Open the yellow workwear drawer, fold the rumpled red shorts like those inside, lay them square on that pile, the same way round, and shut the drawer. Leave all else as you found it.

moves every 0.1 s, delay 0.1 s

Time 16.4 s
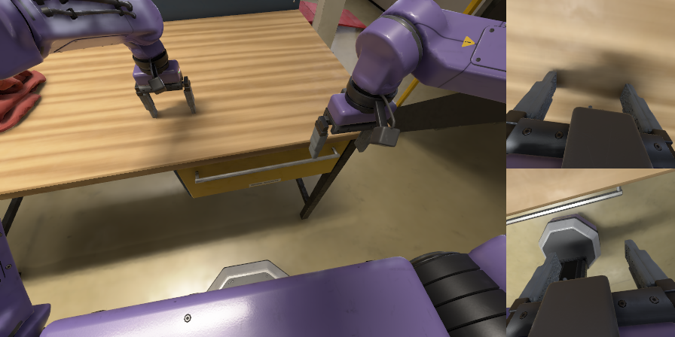C558 R545587317500600500599500516094e617535274 L446597358500600500599500516094e435519278 E491558

hold
E510496
E534486
E568473
E601459
E622451
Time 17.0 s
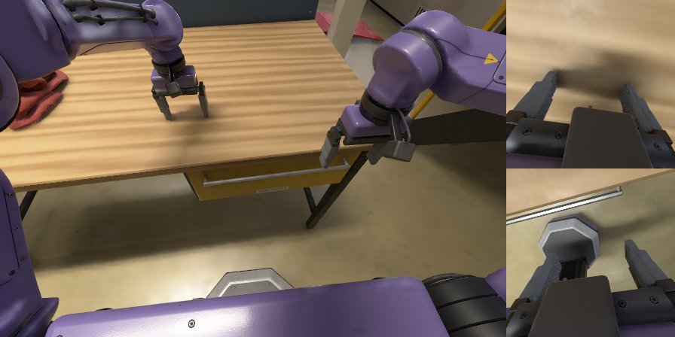C556 R554587311500600500600500505094e621536261 L459598363500600500600500505094e441519284 E497555

E626449
E612455
E581467
hold
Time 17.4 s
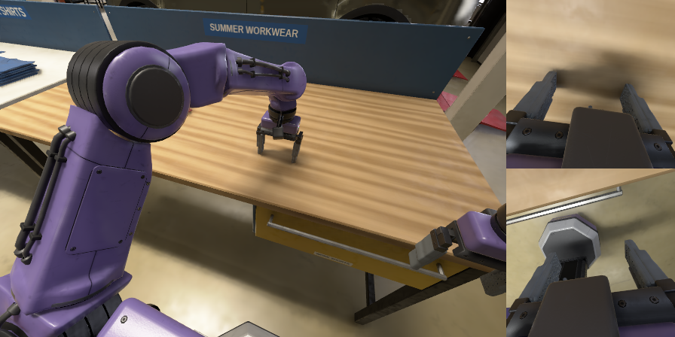C544 R585591273500600500590500457094e620539197 L526602363500600500590500457094e473523303 E525544

hold
hold
hold
hold
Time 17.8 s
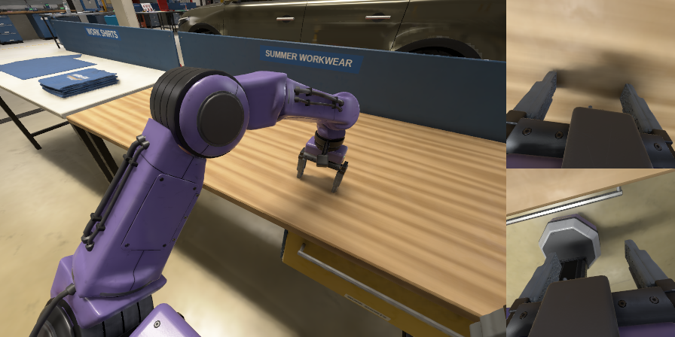C540 R591593258500600500582500443094e613541177 L547603357500600500582500443094e485525306 E534540

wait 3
L500498500
Re501498500 L500496500e500496500
L500494500e500493500
L500492500e500491500
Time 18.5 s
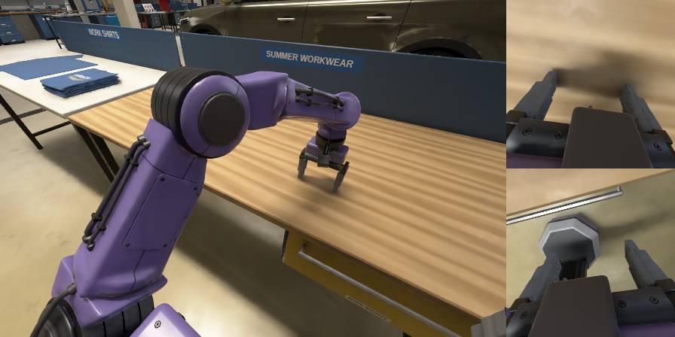C540 R591593258500600500582500443094e613541177 L548603357500600500582500443094e485525306 E534540

Re502493500 L500490500e500490500
R500501500e503492501 L500488500e500488500
Re503490501 L500485500e500485500
Re504489501 L500484500e500483500
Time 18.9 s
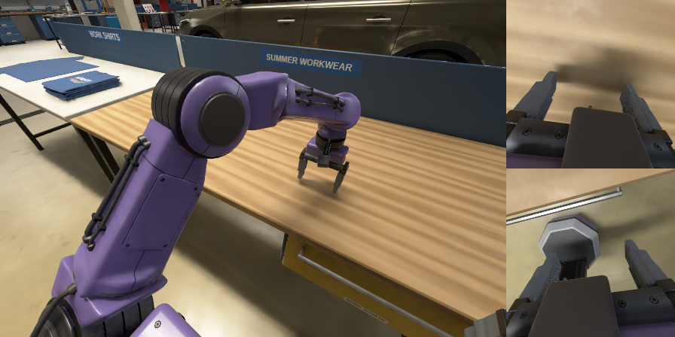C540 R591597258500600500582500443094e614543177 L548603357500600500582500443094e485525306 E534540

Re504488501 L500482500e500482500
Re504487501 L500480500e500480500
Re504485502 L500479500e500479500
Re504484502 L500477500e500477500
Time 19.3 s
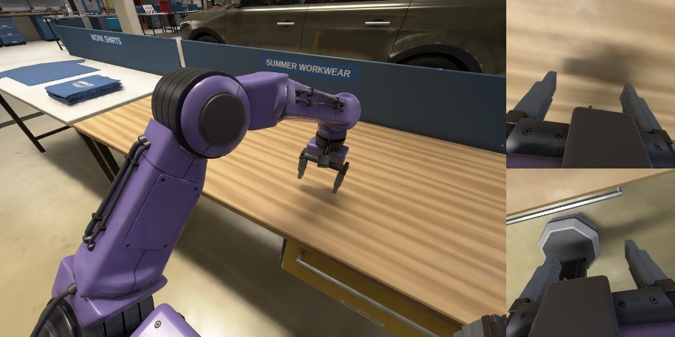C540 R591604258500600500582500443094e615545178 L548603357500600500582500443094e485526306 E534540

Re504483503 L499476500e500476500
Re504482503 L499475500e500475500
Re504482504 L500474500e500475500
Re504482504 L500473500e500474500
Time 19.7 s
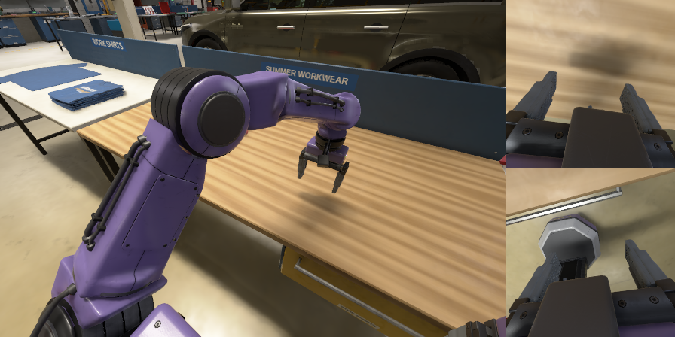C540 R591612258500600500582500443094e617548179 L547603357500600500582500443094e485526306 E534540

Re504481504 L500472500e500474500
Re504480505 L500472500e499474500
Re504480506 L500472500e499474500
Re504480506 L500472500e500474500
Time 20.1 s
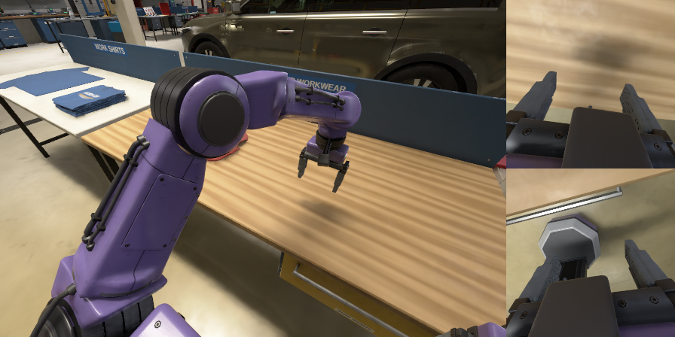C540 R591620258500600500582500443094e618549180 L547603357500600500582500443094e485524306 E534540

Re504480507 L500472500e500474499
Re504480507 L500473500e500474499
Re504480508 L499473500e500474500
Re504480508 L499475500e500474500
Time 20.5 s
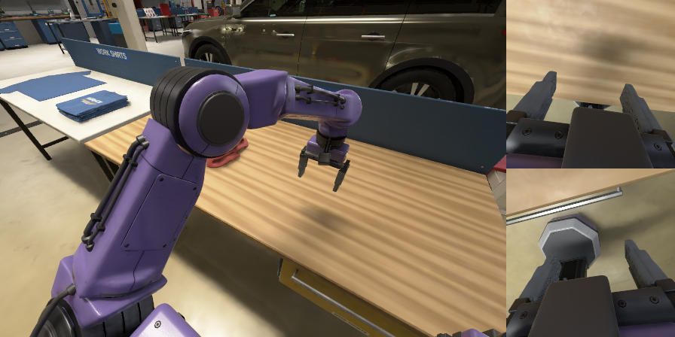C540 R591631258500600500582500443094e619552183 L548602357500600500582500443094e485525306 E534540

Re504480509 L499475500e500474500
Re504480509 L500476500e500475500
Re503480510 L500476500e500475500
Re503481510 L500478500e501476501
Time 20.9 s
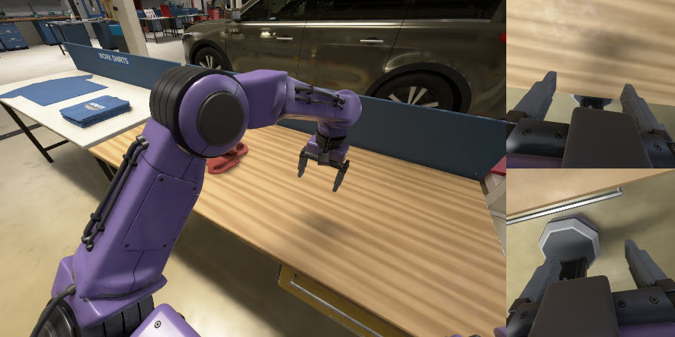C540 R591640258500600500582500443094e621554186 L547602357500600500582500443094e485525305 E534540

Re503481510 L500479500e501476501
Re503482510 L500481500e501477501
R500499500e503485509 L500482500e500480500
Re502488507 L500484500e500483500
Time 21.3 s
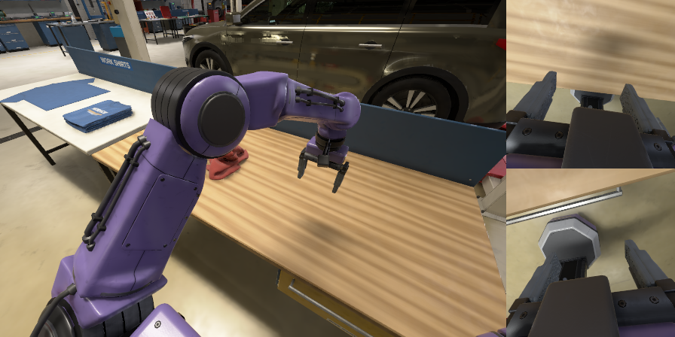C540 R591649258500600500582500443094e622556190 L547603357500600500582500443094e485526306 E534540

Re502490506 L500486500e500486500
Re501491505 L500487500e500488500
L500490500e500490500
L500492500e500493500
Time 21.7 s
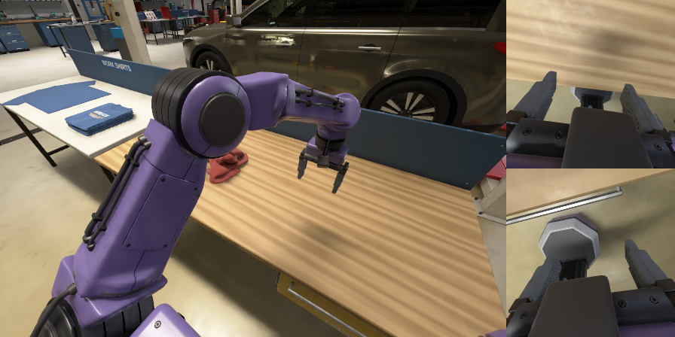C540 R591653258500600500582500443094e623556193 L547604357500600500582500443094e485525306 E534540

R500499500 L500494500e500495500
hold
hold
hold
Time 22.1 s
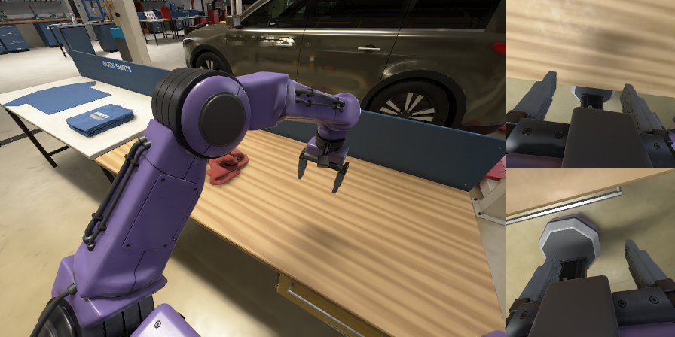C540 R591655258500600500582500443094e623557194 L548603357500600500582500443094e485525306 E534540

L497500498
L484506492
L469513484
L457518479
L453519477
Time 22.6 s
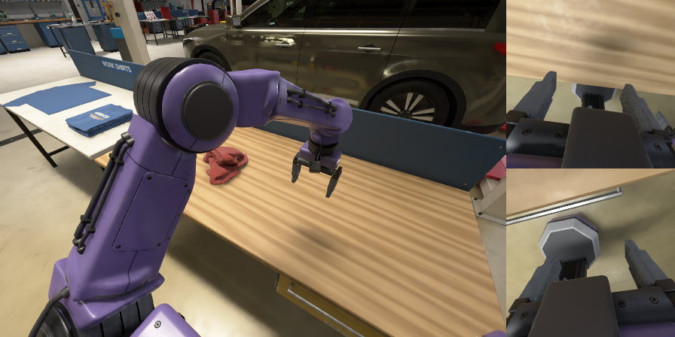C540 R591655258500600500582500443094e623557193 L541606353500600500582500443094e482522304 E534540

L452520477
L454520477
R500500500 L454520477
L454520478
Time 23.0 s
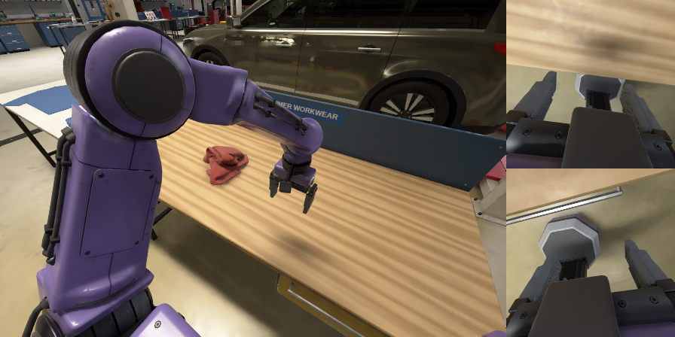C540 R591655258500600500582500443094e623557193 L525614345500600500582500443094e472514299 E534540

L454520477
L454520477
L454520477
L454520477
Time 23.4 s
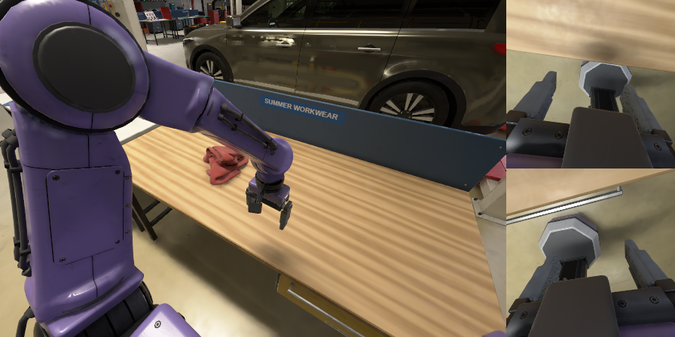C540 R591655258500600500582500443094e623557193 L508621337500600500582500443094e463510295 E534540

L454520478
L456518479
L470513485
L485506492
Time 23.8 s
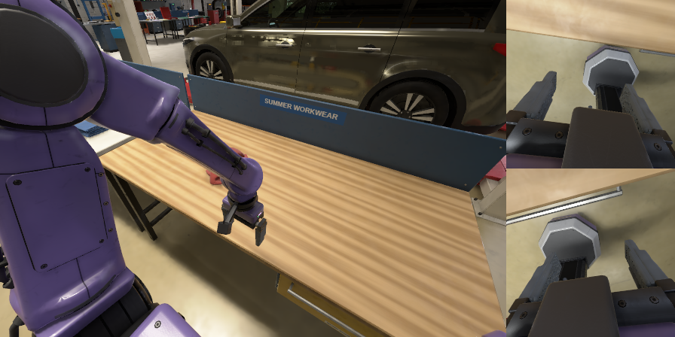C540 R591655258500600500582500443094e623557194 L492628330500600500582500443094e456508292 E534540

hold
hold
hold
hold
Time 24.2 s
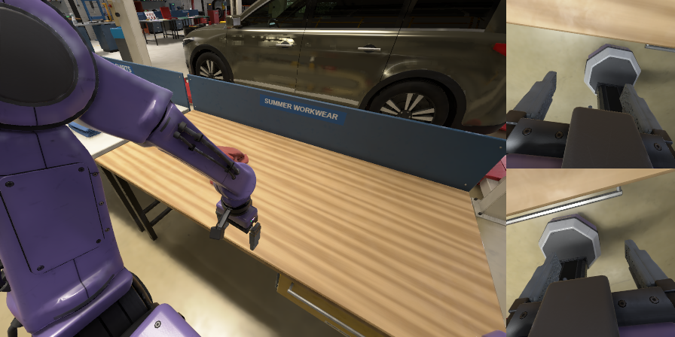C540 R591655258500600500582500443094e623557193 L490629329500600500582500443094e454508291 E534540

B500500504
B500500511
B500500520
B500500528
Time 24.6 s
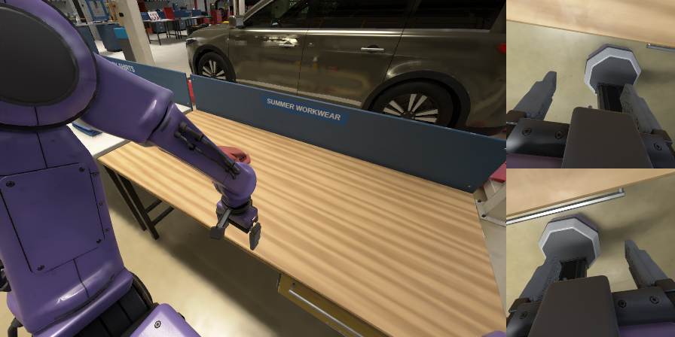C540 R591655258500600500582500443094e623557193 L490629329500600500582500443094e455508291 E534540

B500500535
B500500543
R499500501 L499500500 B500500550
B500500557
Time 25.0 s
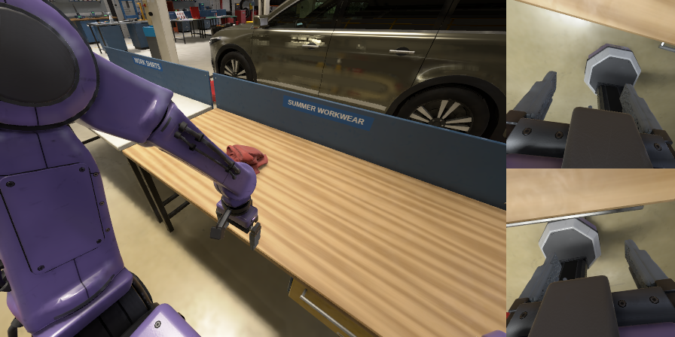C540 R591655258500600500582500443094e622557191 L490629329500600500582500443094e456508291 E534540

B500500563
L499500500 B500500568
B500500573
L499500500 B500500578
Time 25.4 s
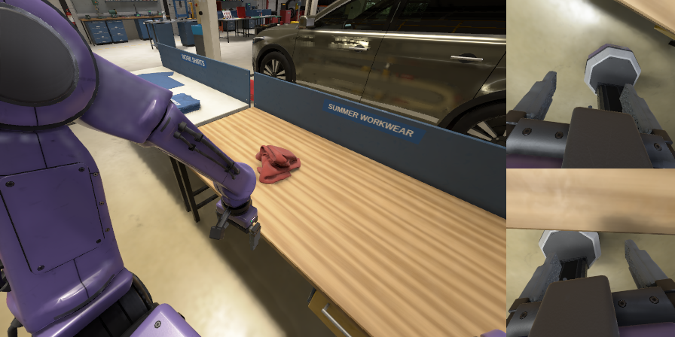C540 R590655258500600500582500443094e622557191 L490629329500600500582500443094e456508292 E534540

B500500582
L499500500 B500500585
B500500587
B500500588
